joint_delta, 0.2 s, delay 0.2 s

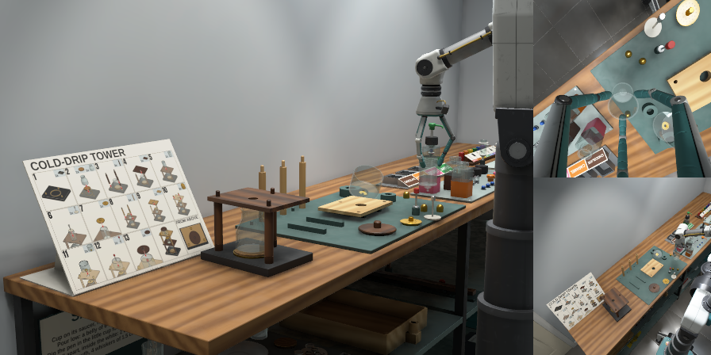R joints 74 93 -100 95 88 -64 -12, 351 -683 138, -1 0 -100, 97 25 -1, 49, tips 0 -29 199, 27 16 199, -28 17 199. Torso joints 532. Base. Camera -185 1524 518, 43 -88 -19, -90 -44 0

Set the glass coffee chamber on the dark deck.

R501501511546480485549485t500519495i477485493m525484492 B500500500
